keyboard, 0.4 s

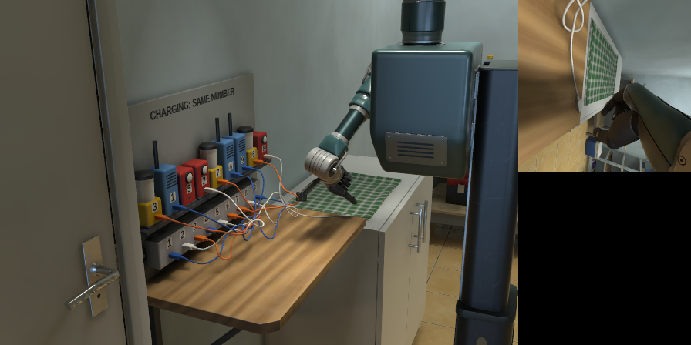R 246 555 1532, 69 70 20, -27 0 96, 14, tips 15 26 125, 15 67 126, 6 43 74, -10 40 66, -21 39 60. Base. Camera 625, -1 29 96, 100 3 0

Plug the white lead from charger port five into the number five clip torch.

> a15 f26 w17 q5 l1
